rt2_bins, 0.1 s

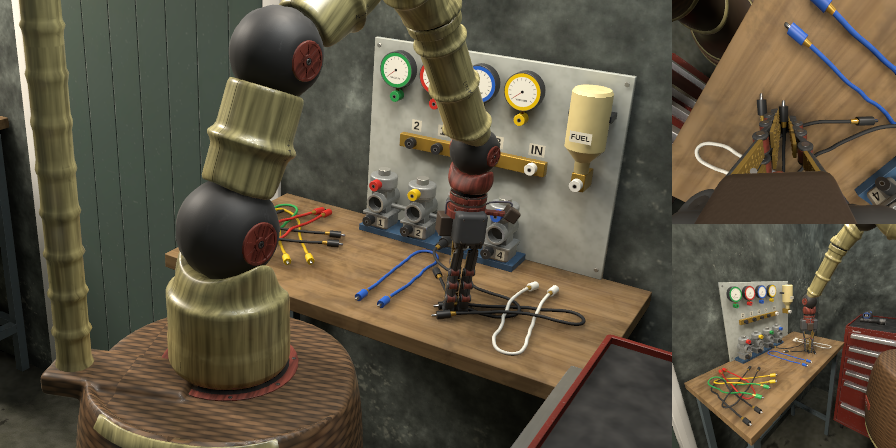R 474 -282 22, -2 4 -100, 95 31 -1, 12. Base. Camera -915 -298 746, 91 15 -39, 18 -98 3

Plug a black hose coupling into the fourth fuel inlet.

0 128 128 132 128 128 128 255 128 128 128
